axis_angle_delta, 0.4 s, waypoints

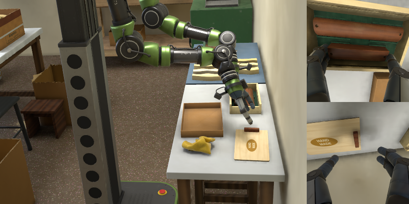R 569 -226 82, 47 0 -88, 5 100 2, 89, tips 0 -54 146, 12 53 146, -12 52 147. L 531 45 37, 18 -5 -98, -1 -100 5, 126, tips 0 76 144, 12 -71 147, -12 -72 147. Base. Camera 478 -1714 826, -16 89 -42, 99 14 -7

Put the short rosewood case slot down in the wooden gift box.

right position: 0.1 0.0 -0.1; rotation: 0.78 0.41 -0.46 0.2; gripper: 5.5; thumb: 0.0 1.9 -0.1; index: 0.0 -1.9 0.0; middle: 0.0 -1.9 0.0
left position: 0.4 0.0 -0.9; rotation: 0.27 0.96 -0.03 11.4; gripper: 11.7; thumb: 0.0 -1.4 0.5; index: 0.0 1.2 0.3; middle: 0.0 0.8 0.3
base: 0.0 0.0 0.0
